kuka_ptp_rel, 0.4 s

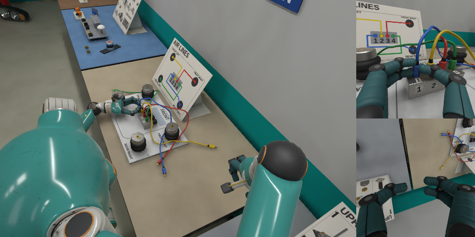R joints 125 93 -59 99 121 -101 -42, 466 -284 1141, 18 29 -94, 1 95 30, 30, tips 0 -24 130, 12 23 131, -12 23 131. L joints 5 6 50 123 -81 56 -157, 405 418 853, 96 -28 3, -28 -96 -2, 5, tips 0 14 130, 12 -7 132, -12 -10 132. Torso joints 385. Base. Camera 162 -477 1668, 33 63 -70, 91 -41 6

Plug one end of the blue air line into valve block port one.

R: PTP_REL {A1 0.04, A2 -0.16, A3 -0.03, A4 -0.11, A5 -0.07, A6 -0.03, A7 0.05}
R: GRIP(29.6)
L: PTP_REL {A1 0.15, A2 -0.34, A3 -0.18, A4 -0.92, A5 0.30, A6 0.16, A7 -1.25}
L: GRIP(0.0)
